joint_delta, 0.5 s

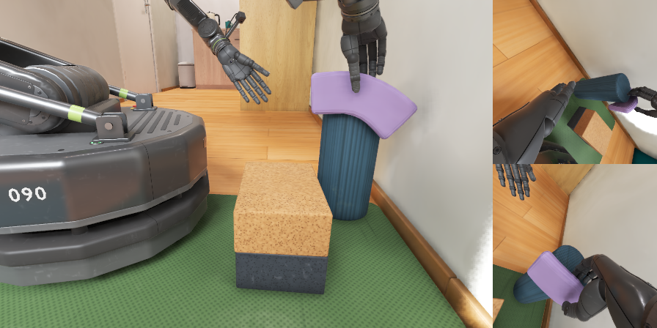R joints 75 43 -86 95 31 -27 16, 570 -116 334, 19 -2 -98, 55 83 9, 52, tips 15 13 124, 21 80 125, 4 81 125, -12 81 122, -27 83 109. L joints 26 60 -56 107 68 -5 83, 390 146 344, 3 -97 -25, -67 -21 72, 30, tips 56 -104 75, 27 -143 97, 5 -154 102, -18 -144 98, -39 -123 86. Torso joints 7. Camera 244 -662 372, 16 93 -34, 98 -17 0

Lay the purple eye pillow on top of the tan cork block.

R498500501500498499501488t500506500i500494500m500493500r500492500l500493500 L501500499500501501500499t500500500i499500500m500500500r500501501l500500500
